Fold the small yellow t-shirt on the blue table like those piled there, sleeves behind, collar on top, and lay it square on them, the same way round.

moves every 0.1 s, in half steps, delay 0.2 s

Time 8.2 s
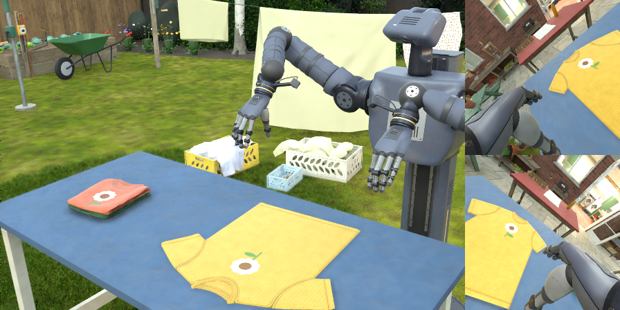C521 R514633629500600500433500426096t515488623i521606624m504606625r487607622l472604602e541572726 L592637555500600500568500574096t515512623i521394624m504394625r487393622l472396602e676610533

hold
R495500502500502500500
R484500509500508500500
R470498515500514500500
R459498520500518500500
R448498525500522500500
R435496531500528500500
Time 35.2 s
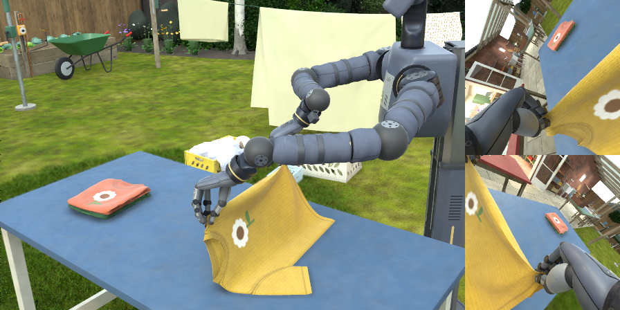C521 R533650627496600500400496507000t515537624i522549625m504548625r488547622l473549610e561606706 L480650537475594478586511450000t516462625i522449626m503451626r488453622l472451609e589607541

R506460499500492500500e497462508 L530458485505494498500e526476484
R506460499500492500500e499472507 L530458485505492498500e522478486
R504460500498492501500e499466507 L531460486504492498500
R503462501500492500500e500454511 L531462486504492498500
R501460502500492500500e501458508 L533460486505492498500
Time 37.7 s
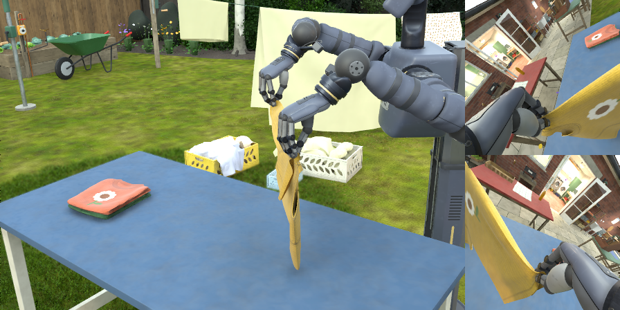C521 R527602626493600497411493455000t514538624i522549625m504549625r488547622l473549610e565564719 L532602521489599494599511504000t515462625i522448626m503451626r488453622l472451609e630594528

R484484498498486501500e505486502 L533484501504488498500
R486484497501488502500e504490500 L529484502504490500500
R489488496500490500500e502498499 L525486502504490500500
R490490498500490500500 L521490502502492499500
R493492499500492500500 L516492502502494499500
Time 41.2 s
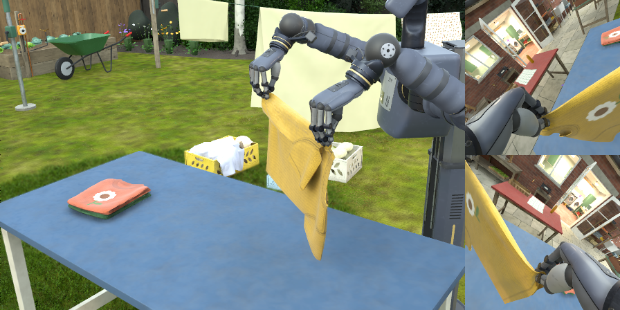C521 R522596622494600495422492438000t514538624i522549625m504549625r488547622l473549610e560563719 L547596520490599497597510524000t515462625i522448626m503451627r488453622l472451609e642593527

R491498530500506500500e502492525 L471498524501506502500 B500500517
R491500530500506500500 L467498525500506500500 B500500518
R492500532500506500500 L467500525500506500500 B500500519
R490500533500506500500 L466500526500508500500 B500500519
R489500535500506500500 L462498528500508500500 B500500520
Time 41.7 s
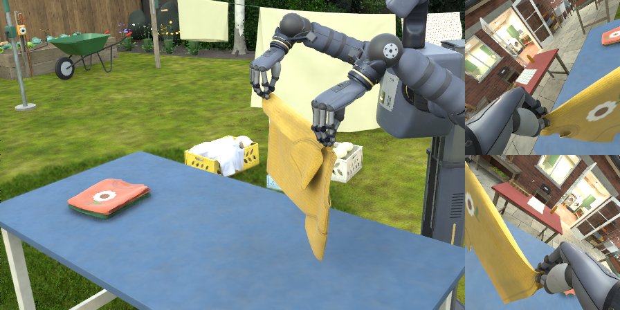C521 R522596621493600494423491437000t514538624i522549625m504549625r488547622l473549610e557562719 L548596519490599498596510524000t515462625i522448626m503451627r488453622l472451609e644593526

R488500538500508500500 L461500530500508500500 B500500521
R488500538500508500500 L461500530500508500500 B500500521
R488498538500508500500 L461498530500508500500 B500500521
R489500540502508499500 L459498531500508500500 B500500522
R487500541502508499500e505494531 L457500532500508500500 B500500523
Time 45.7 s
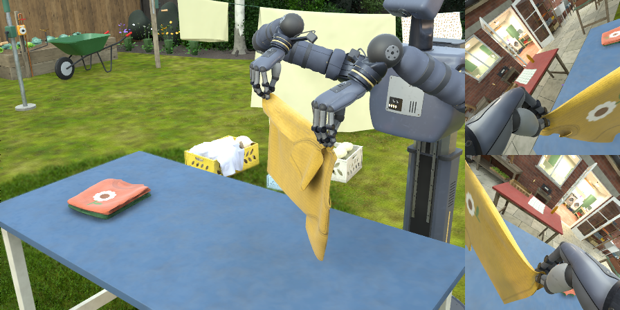C521 R522596622494600494423491437000t514538624i522549625m504549625r488547622l473549610e527571717 L548596519490599498596510524000t515462625i522448626m503451627r488453622l472451609e646587537

R493498525500506500500 L474500520500506500500 B500500511
R493498525 L474500520 B500500510
R493500523500504500500 L477500517500504500500 B500500510
R494500520500504500500 L479500516500504500500 B500500509
R495500518500504500500e506498513 L482498514500504500500 B500500508
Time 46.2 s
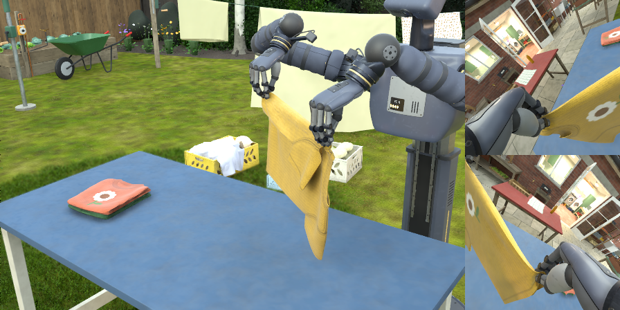C521 R522596623493600494423491437000t514538624i522549625m504549625r488547622l473549610e526573716 L547596520490599497597510524000t515462625i522448626m503451627r488453622l472451609e645586540

R496500517502504499500 L483498512500504500500 B500500506
R497500514 L485498511 B500500506
R497500512501502502500 L485500511500502500500 B500500505
R497500512 L489500509500502500500 B500500504
R498500510500502500500 L492500508501502502500
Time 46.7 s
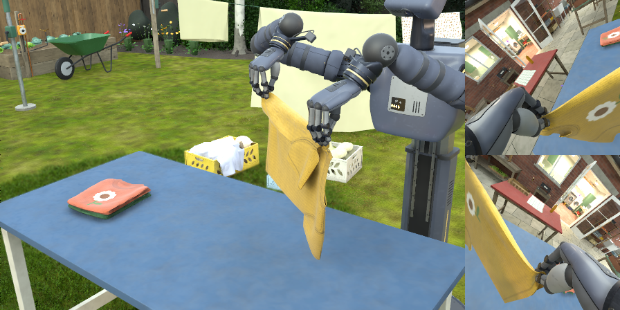C521 R522596623494600495422492438000t514538624i522549625m504549625r488547622l473549610e525574717 L546596521490599497597510523000t515462625i522448626m503451627r488453622l472451609e644585543

R498498510 L493498505501502502500 B500500501
R499498507500502500500 L493500505500502500500
R500500504
R499500503 L499500503
L500498500
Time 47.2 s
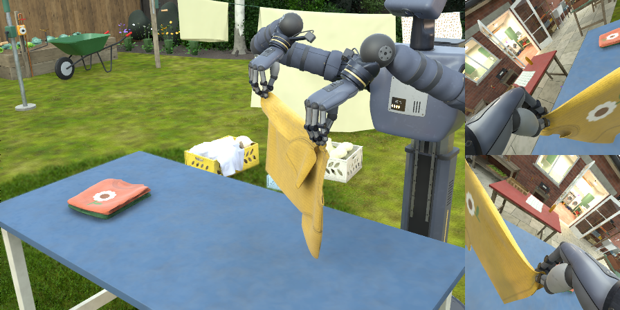C521 R521596625493600495421491439000t514538624i522549625m504549625r488547622l473549610e525575718 L544596522490599498597511522000t515462625i522448626m503451627r488453622l472451609e643585544

hold
hold
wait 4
R493500494500498500500 L502500495500498500500
R486500489498496501500 L502500490499496503500
R479500481499494503500 L503500486499492503500
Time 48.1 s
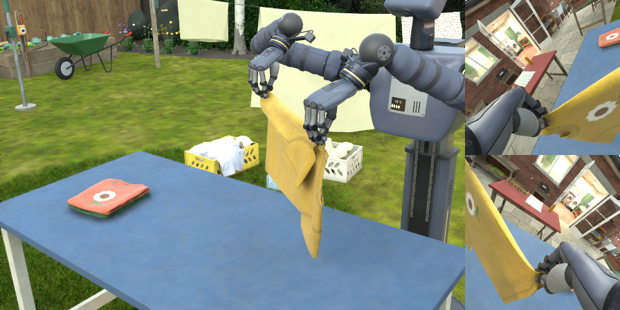C521 R521596625493600495421491439000t514538624i522549625m504549625r488547622l473549610e525575718 L544596522490599498597511522000t515462625i522448626m503451627r488453622l472451609e642585544

R473498473499492503500 L505500481499490503500
R465500465497490503500 L505500476500490504500
R458500459495488504500 L505500472498488505500
R454500455495488504500 L504500470498486505500
R450498452495486504500 L502500471499484507500
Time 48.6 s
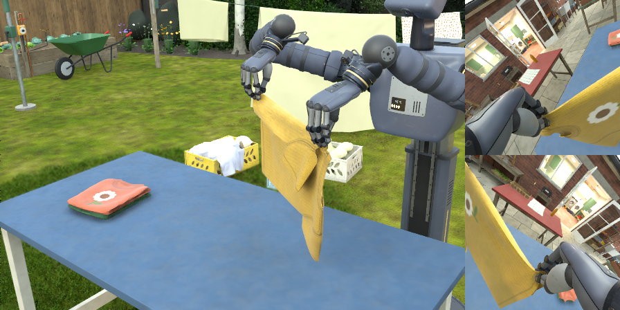C521 R514596619492599493425489434000t514538624i522549625m504549625r488547622l473549610e524576715 L545596518487599496595513529000t515462625i522448626m503451627r488453622l472451609e644585543

R450500450493486505500e494496472 L504500470498484505500
R450500450493486505500 L503500472498484505500
R452498451494486507500 L504498474496484506500
R452498449493486505500 L502500475496486506500
R451498447493486505500 L500500474498486505500
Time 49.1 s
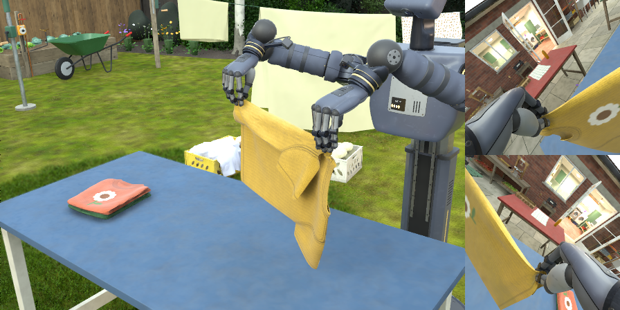C521 R501596605489599488435484426000t514538624i522549625m504549625r488547622l473549610e522576707 L545596509483598492589519542000t515461625i522448626m503451627r488453622l472451609e646586542

R451500447493486505500 L500500474498484505500
R451502447493486505500 L500500476495484504500
R452500449493486505500e498500455 L501500478495486504500
R453500447493486505500 L499502478496486506500
R453500447493488503500 L497502477496486506500
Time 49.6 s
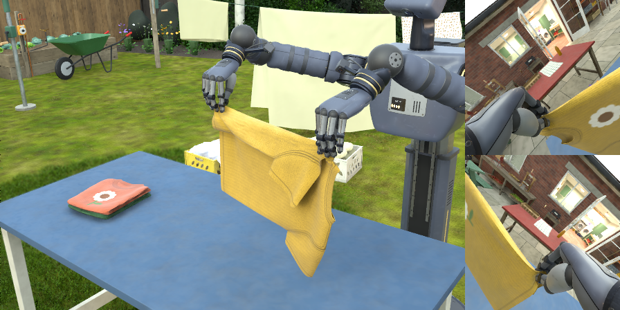C521 R488596591487597482446478419000t514539624i522550625m504549626r488547622l473549610e520577696 L545596502479597486581525553000t515461625i522448626m503451627r488453622l472451609e646586541

R452504445493488503500 L497504477497484503500
R452506445493486503500 L496504480497484503500
R455506448493486503500 L495504483495486504500
R459504450493488505500 L496506482495488504500
R463502455493490505500 L497506484497488503500
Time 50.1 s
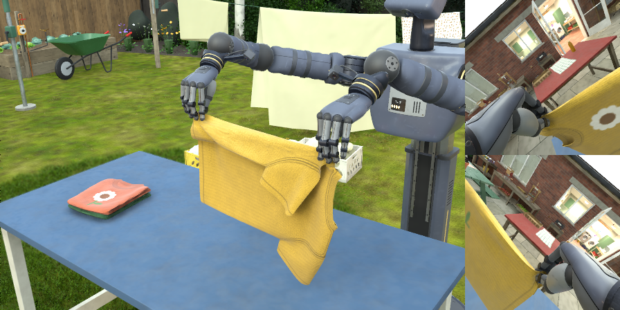C521 R475597576488596475457472414000t514539624i522549625m504549626r488547622l473549610e521579680 L544597496477595480571530563000t515461625i522448626m503451627r488453622l472451609e645587542

R471504463495492502500 L497504488497490503500
R478502475496494502500 L497502493496494502500
R486504484498496501500 L498502495498496501500
R496504495498498501500 L503504501
R502506504 L507506506500498500500
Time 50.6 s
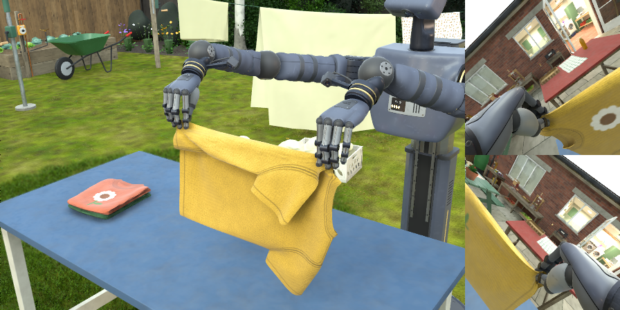C521 R466598564488594469466467412000t514539624i522550625m504549626r488547622l473549610e525582661 L543598492477594475564534569000t515461625i522448626m503451627r488453622l472451609e643588543

R507508510 L511510510e518504490
R511512515 L511512515e521502489
R514516516 L513516514e521510489
R516518517e486506543 L516518517
R520522520e486504548 L519522518
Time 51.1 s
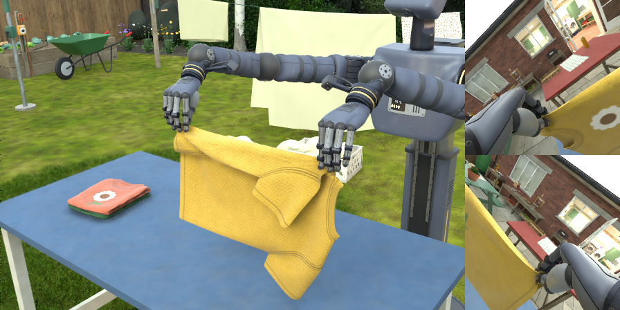C521 R466601565488594468467466412000t514539624i522550625m504549626r488547622l473549610e524584664 L545601494477594474563534570000t515461625i522448626m503451627r488453622l472451609e646589541

R520522522 L520522522
R522526525 L524526524
R523530527 L524528524
R525534528 L525534528
R528534529 L526536530
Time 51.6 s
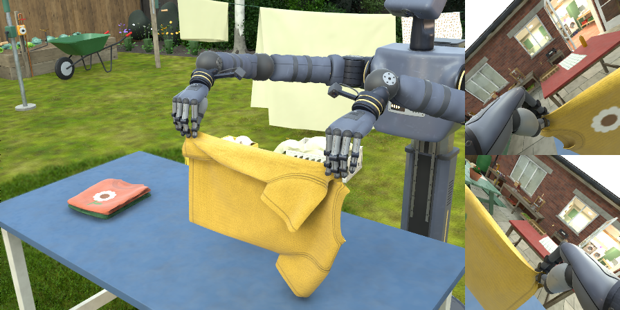C521 R471607570488594468467466412000t514539624i522550625m504549626r488547622l473549610e520586676 L550607499477594474563534570000t515461625i522448626m503451627r488453622l472451609e653593538

R529536531 L530536528
R530538533498500501500 L531538530500500500500
R530538533 L530538533
R528538534 L530538533
R527538532 L529538531500500500500e533516494
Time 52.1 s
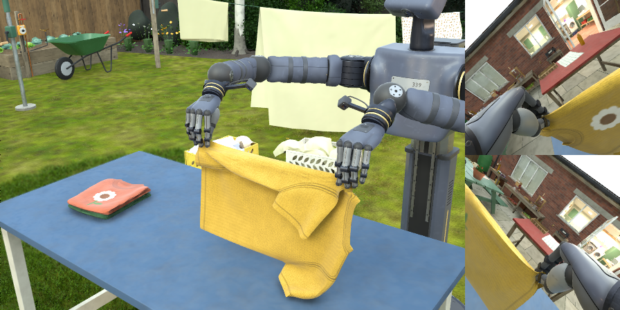C521 R479617578487594468467465412000t514539624i522550625m504549626r488547622l473549610e518590690 L557617507477594474563535569000t515461625i522448626m503451627r488453622l472451609e663600535

R529538531 L529538531e531514495
R529540531e504506540 L529540531
R529538531498500501500 L529540531498500501500
R529536531 L529538531
R530540533 L529538531
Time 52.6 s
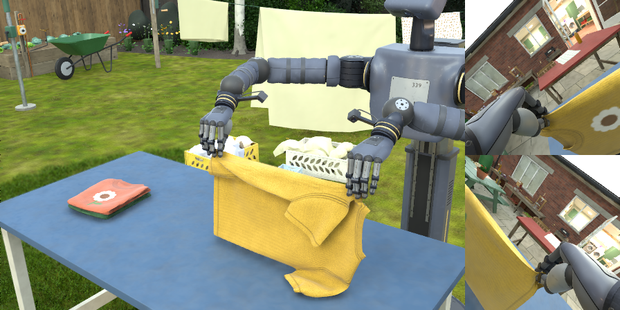C521 R487628587487594467467465412000t514539624i522550625m504549626r488547622l473549610e519594702 L565627516476594474563535569000t515461625i522448626m503451627r488453622l472451609e671606533

R530540533 L529538531501500502500
R527538532500498500500 L529540531
R527538532 L529538531
R529540531498500501500 L529538531498500501500
R529540531 L529540531
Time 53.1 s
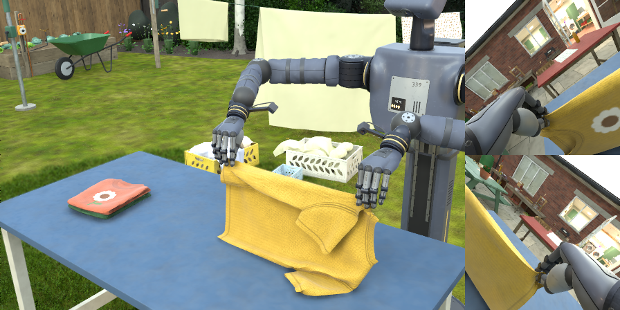C521 R494638596487593466468464413000t514539624i522550625m504549626r488547622l473549610e521597712 L573638524475593473562537569000t515461625i522448626m503451627r488453622l472451609e679612534

R529538531 L529540531
R529538531498500501500 L529538531e521514504
R530538533 L529538531498500501500e521512504
R530538533 L529538531
R527540532498500501500 L529540531498500501500
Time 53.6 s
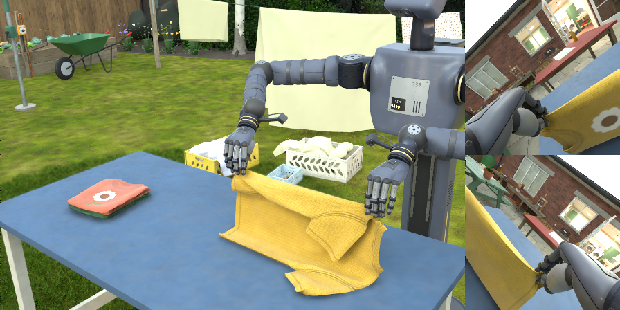C521 R502649604486593465468462413000t514539624i522550625m504549626r488547622l473549610e524601721 L580649533475593472562538569000t515461625i522448626m503451627r488453622l472451609e685618535

R529540531 L529540531
R529540531497500499500 L529540531499500503500
R527538532 L529538531
R529540531498500501500 L529538531498500501500
R527538532496500502500 L529540531498500501500
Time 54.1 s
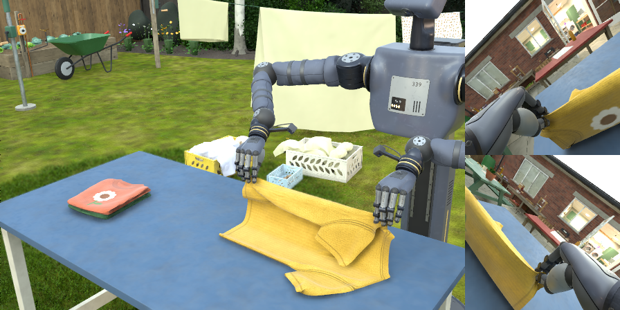C521 R510660613486592463468460414000t514539624i522550625m504549626r488547622l473549610e528604729 L588660541473592470562540568000t515461625i522448626m503451627r488453622l472451609e690624537

R529540531 L529540531498500501500e517518508
R530540533 L529538531498500501500e515518509
R529538531 L529538531e516520511
R529538531 L530538533e516520511
R529538531498500501500 L529538531
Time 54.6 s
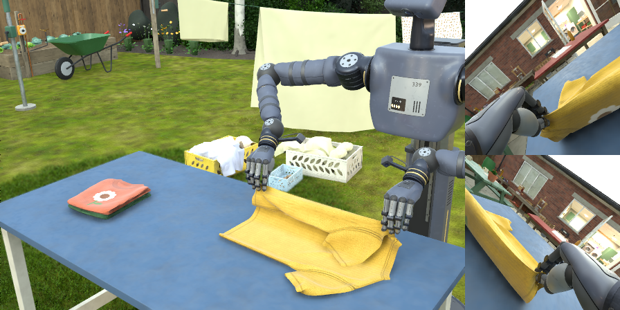C521 R518671621485591461468458415000t514539624i522550625m504549626r488547622l473549610e532606735 L596670550472591469561542567000t515461625i522448626m503451627r488453622l472451609e695630540

R527538532 L529538531
R527536532 L529536531501500502500
R526534530 L525534528
R525530526 L525532526500500500500
R522526525 L524526524
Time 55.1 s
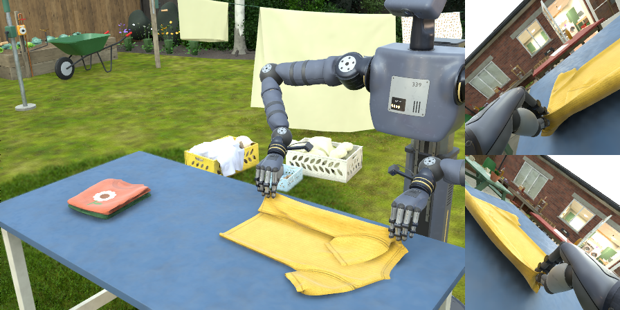C521 R526681630485591460468457415000t514539624i522550625m504549626r488547622l473549610e534607739 L604681559471591469561542567000t515461625i522448626m503451627r488453622l472451609e699636544

R521522523 L521522523e505510507
R519518522 L520518522
R518516521 L517514519
R514512518 L516512517
R514510516 L514512516
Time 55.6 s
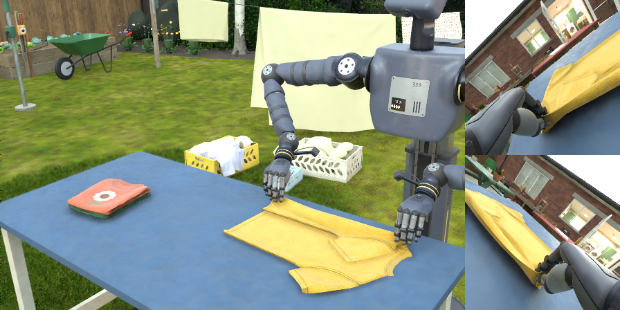C521 R532688637485591460468458415000t514539624i522550625m504549626r488547622l473549610e536608740 L610688565471591469561542567000t515461625i522448626m503451627r488453622l472451609e701640547

R512508512 L511508510
R508506509 L510506507
R504504505
L501500502
L500500500
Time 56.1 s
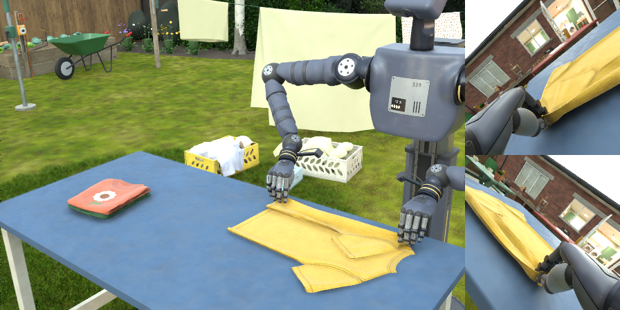C521 R535690640485591460468457415000t514539624i522550625m504549626r488547622l473549610e536607741 L614690569471591469561542567000t515461625i522448626m503451627r488453622l472451609e703642548

hold
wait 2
R502498499
hold
R502500499
hold
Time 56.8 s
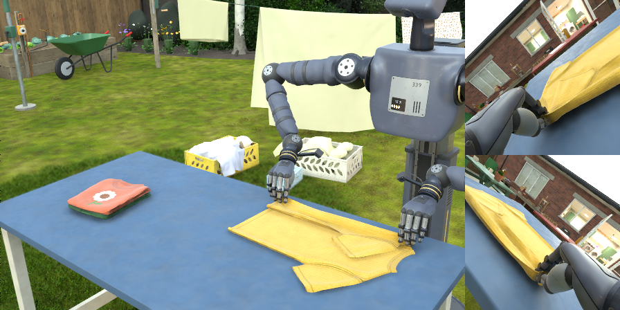C521 R536691641485591460468458415000t514539624i522550625m504549626r488547622l473549610e536607741 L614691569471591469561542567000t515461625i522448626m503451627r488453622l472451609e703642548

R500500500
hold
Rt506538478i496477488m501490493r500503500l499503500 Lt506459476i496525487m502512492r499498500l499498500
R501500502t503516492i498497497m500505498r499512501l496512501 L503500501t503482491i498506496m501496498r500491500l498489502
Rt501488500i500519500m499522501r499523502l498526501 L503500503t501511499i499483500m500480499r499475501l499477501
R503500503t500476501i500525500m499526501r500523500l501527500 Lt500524500i499478500m500478499r500473500l500476500
Rt501470502i499522499m498520500 L501500502t500529501i499478499m500481499
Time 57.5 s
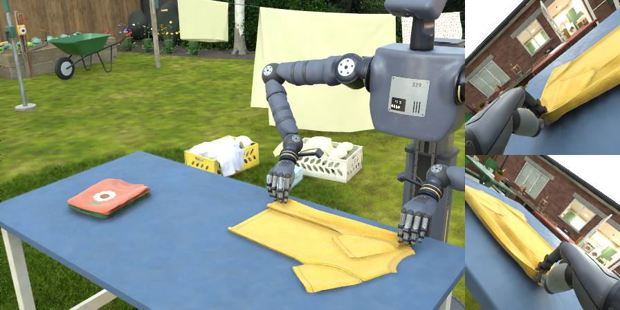C521 R536691641485591460468458415000t515541623i522553626m506553625r487554623l470556610e536607741 L614691569471591469561542567000t515459624i522446626m504446626r487448622l470444611e703642548

R503500501t500482501i499515499m499511499r501509498 L502500504t500519501i500485499m500487500r501490499l501491499
R501500502t500495500i499505500m499504499r500507499l501503499 Lt500506500i500494499l502494499
R502500504 L503502503i500499500m500497500
R503502503
Lt500499500l500499500
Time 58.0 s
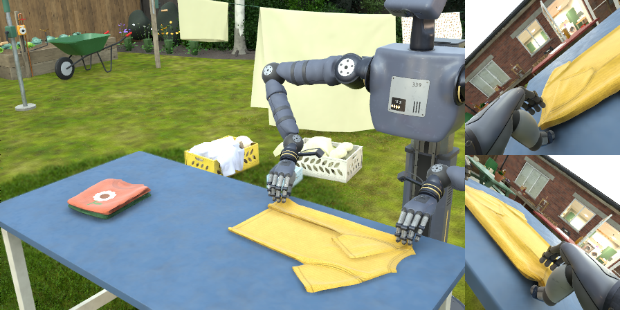C521 R536691641485591460468458415048t515515624i521578625m504578625r487577622l473579610e536607742 L614691570471591469561542567049t515486624i521421625m504422625r488422622l472421609e703642549

R503496501 L501496502
R503488501502500499500 L501488502502500499500
R501480502504502498500 L501478502503500497500
R501472502505504498500 L503470501503500497500
R503466501505504498500 L503468501503500497500e495484489
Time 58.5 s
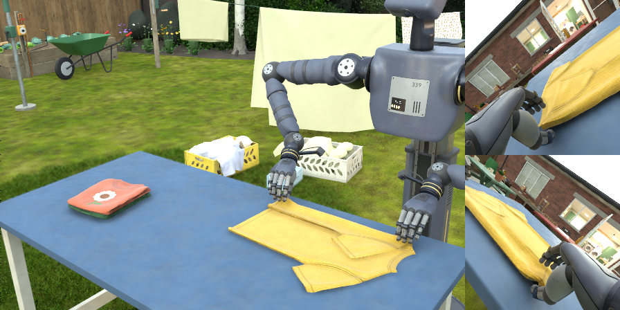C521 R537689642485591461468459415047t515516624i521578626m504578625r487578622l473580609e537606742 L615689570472591470561541568047t515484624i521422625m504422625r488422622l472420609e704642549

R503464501504504498500 L503466501503500497500
R503466501504504500500 L501466502505500496500
R501466502506506499500 L501466502505500496500
R501470502505504498500 L501470502503500497500
R503476501504502498500 L500478500
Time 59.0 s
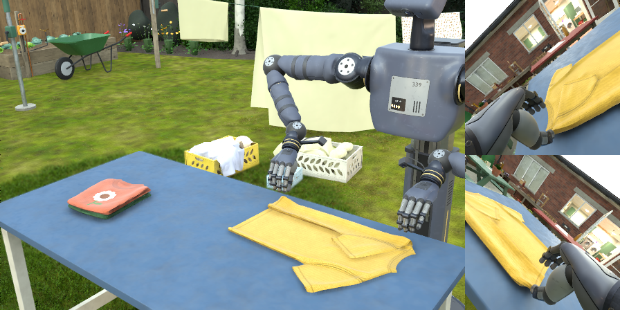C521 R538680642485593466464463414047t515516624i521578626m504578625r487578622l473580609e538600744 L615680571475593473563536569047t515484624i521422625m504422625r488422622l472420609e703638546

R502484499502502499500 L498486501502500499500
hold
hold
hold
hold
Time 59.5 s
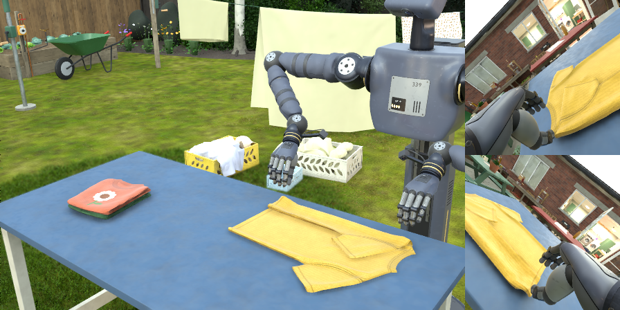C521 R538676642485594469461466414047t515516624i521578626m504578625r487578622l473580609e539597745 L615676571477594475563534570047t515484624i521422625m504422625r488422622l472420609e702637545

R496500495t500504500i500495500m500496500r500496500l500496500 L494498496502500499500t500496500i500504500m500504500r500504500l500504500
R492498491502502499500t500505500i500494500m500495500r500495500 L485496491t500495500i500505500m500505500r500505500
R485498485504504498500t500505500i500494500m500495500r500495500l500496500 L475496483501500497500i500505500m500505500r500505500l500504500
R480498478505504498500t500504500i500496500m500495500r500495500l500496500 L466496478503500497500t500496500i500505500m500505500r500505500l500505500e475488487
R473498473505506498500t500504500l500496500 L456496474505500496500t500496500
R468496468505506498500t500508499i500494499 L449496468505500496500t500496500m500501500
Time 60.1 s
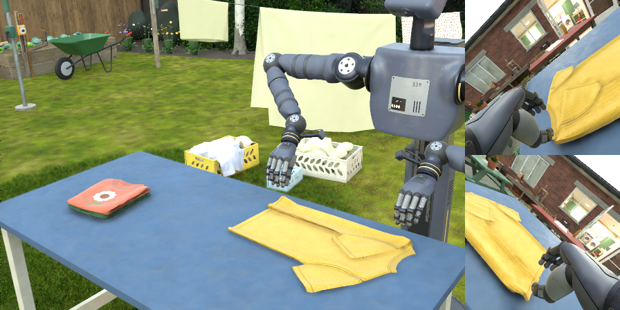C521 R536676640486595471459468414037t515520624i521572626m504573625r487573622l473576609e538598744 L612675569478595476564533570037t515480624i521427625m504427625r488427622l472424609e700637545

R468498466507508497500t500502500i500499500 L443496464505500496500t501484496i500509498m500504499
R465498465507508497500i500501500 L440496463505500496500t500497500i500502500m500501500
R464498463507508495500e479524468 L439498461507500495500t499503500i500498500e458486490
R464498463507508495500 L439498461507500495500t499508502m500498501e458486490
R464498463507508497500 L439498461505500496500e457488492
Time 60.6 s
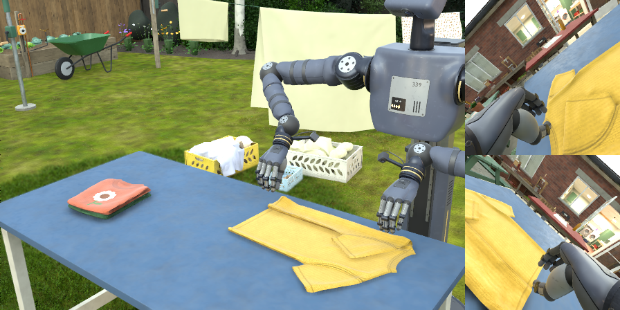C521 R527675631487597478453475416030t515525624i521569625m504570625r487571622l473572609e534606739 L597675560483597480565526571022t516470623i521434625m504431625r488430622l472427609e690634542

R467500464507508497500 L440498463505500496500
R466498462507508497500 L440498463507500495500
R464500463507508495500 L438498464507500495500
R463502461507508495500 L437500462505500496500
R463506460507508495500 L437502462505500496500e451488502
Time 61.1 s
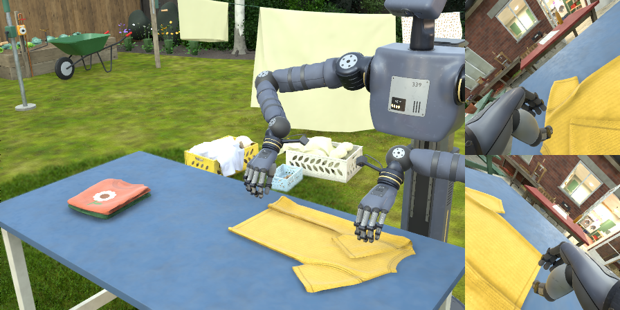C521 R517675622490598486446483418031t515524624i521570626m504570625r487571622l473572609e529612728 L580674549488598486566518573031t515476624i521430625m504430626r488430622l472427609e678631540

R463508460507508495500 L437506460507500495500e447486504
R463510461507510497500 L434508459507500495500e445490509
R462514464507510497500 L435512461507500495500e443494514
R465518465505508496500 L437516462507500495500e442494517
R468518468505506496500 L441520465505500496500e443494519
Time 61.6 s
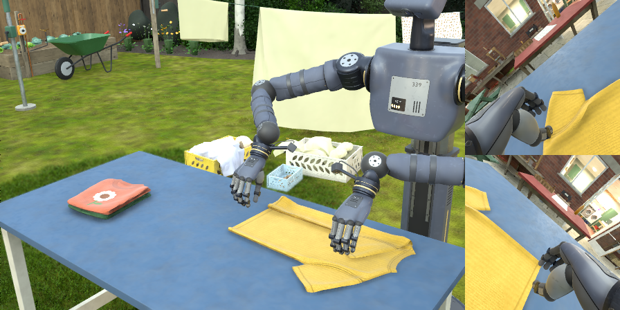C521 R507677611494600493438491422031t515524624i521570626m504570625r487571622l473572609e525618715 L562676539493599492567510574031t515476624i521430625m504430626r488430622l472427609e663628541

R472520471505506496500 L446522467505500496500
R476524476505506496500 L454524470503500497500
R481528482504504498500 L462526473504500498500
R486530489504502498500 L471532480502500499500
R492528491 L481534487
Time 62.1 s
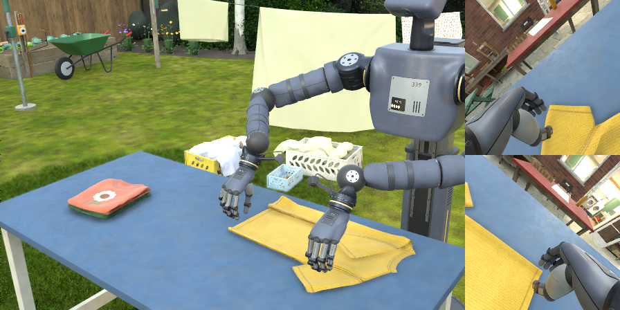C521 R499684603499600498434498425031t515524624i521570626m504570625r487571622l473572609e523622703 L548682530498600497567503574031t515476624i521430625m504430626r488430622l472427609e648627547

R495524493502502499500 L488530492500500500500
R497518497 L492524492
R497514499 L498518495
R499512498 L500514500
R500512500 L501512502
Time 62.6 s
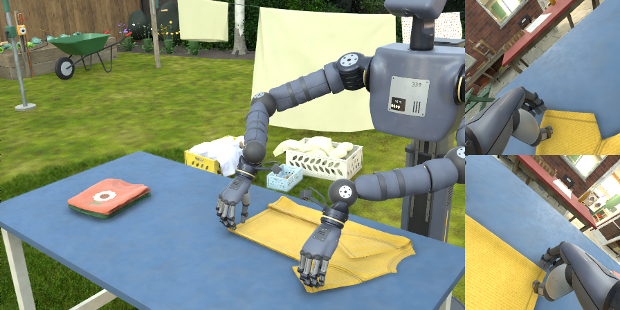C521 R497690601500600500433500426031t515524624i521570626m504570625r487571622l473572609e524625698 L543690526499600499567502574031t515476624i521430625m504430626r488430622l472427609e641629552

R501512502e499498498 L500510500
R501512502 L500510500
R500508500 L500510500
R502506499
hold
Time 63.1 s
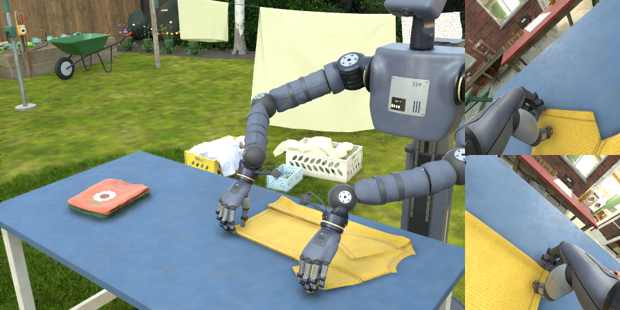C521 R497694602500600500433500426031t515524624i521570626m504570625r487571622l473572609e524626698 L543693527499600499567502574031t515476624i521430625m504430626r488430622l472427609e640631553

Rt500499500
L500502500
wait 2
R501502502t500504500i500494500m500495500r500495500l500495500 L503502501t500494500i500504500m500506500r500505500l500505500
R503502503 L503502503
R504502505i500494500m500495500r500495500l500495500 L503502503i500504500r500505500l500505500
R502502504t501503500i500494500m500495500r500495500l500495500 L503502503t500495500i500504500m500506499r500505500l500505500
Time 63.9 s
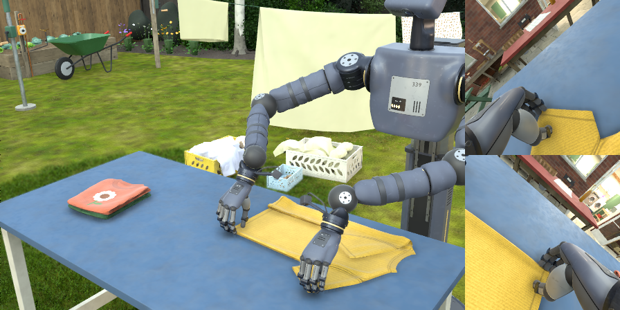C521 R497694602500600500433500426027t515526624i521567626m504568625r487568622l472570609e524626697 L543694527499600499567502574027t515474624i521432625m504432626r488432622l472430609e640631554

R502502504t501503501i500494500m500495500r500495500l500495500 L503502503t500496500i500504500m500506500r500505500l500505500
R503502503i500494500m500495500r500495500l500495500 L503502503t500496500i500504500r500505500l500506500
R503502503t500503500i500494500m500495500r500495500l500495500 L503502503t500495500i500504500m500505500r500506500l500506500
R504502505t500505500i500494500m500495500r500495500l500495500 L503502503t500495500i500504500m500506500r500505500l500506500
Rt500505500i500493500m500495500r500495500l500494500 L503502503t500495500i500504500m500506500r500506500l500506500
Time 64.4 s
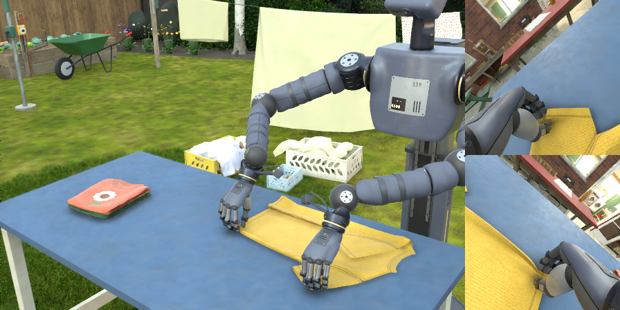C521 R498694603499600500433500426014t515531625i521559626m504560625r487561622l472562609e524626699 L544694528498600499567502574014t515468625i521438625m504441626r488440622l472438609e641631553

R503502503t500504500i500493499m500495500r500495500l500494500 L503502503t500494500i500504500m500506500r500506500l500506500
Rt500505500i500492498m500495500r500495500l500494500 Lt500494499i500504500m500506499r500506500l501506500
Rt500506500m500495500r500494500l500494500 Lt500494499i500505500m500506499r500506500l501506500
Rm500494500r500494500l501495500 Lt500493500i500505500m500506500r500505500
Rt500502499i500498499m500494499r500495500 Lt500494500i500505500l500503500
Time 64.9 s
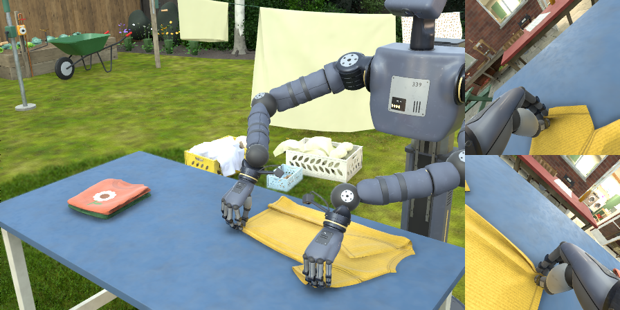C521 R499694603499600500433500426002t515535625i521552626m504553626r487553622l472553609e524626700 L545694529498600499567502574000t515461625i521444625m504449626r488449622l472447610e642632553

Rt502521493i499488496m501494497 Lt500498499i500506499
Rt505538482i497479491m501490494 Li500506498m500502498
Rt507549470i496472485m501487491 Lt500494498i500503499m500503498
Lt500489497i500503499m501503498
Rt508547471i495473485m501485492 Lt501482495i499506498m501505498
